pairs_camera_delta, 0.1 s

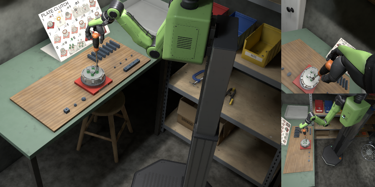R -226 -274 1957, -7 76 65, -86 -38 35, 52, tips 15 13 124, 24 80 125, 6 80 125, -10 40 66. Base. Camera 2317, 4 -73 -69

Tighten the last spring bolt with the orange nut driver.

position x=+0 y=+0 z=+0 rotation rx=+4.7 ry=-4.0 rz=-7.2 grip=-1 thumb thumb_x=+0 thumb_y=+0 thumb_z=+0 index index_x=+0 index_y=+1 index_z=+0 middle middle_x=+0 middle_y=+0 middle_z=+0 ring ring_x=+0 ring_y=+1 ring_z=+0 | base forward=+0 left=+0 turn_left=+0.0
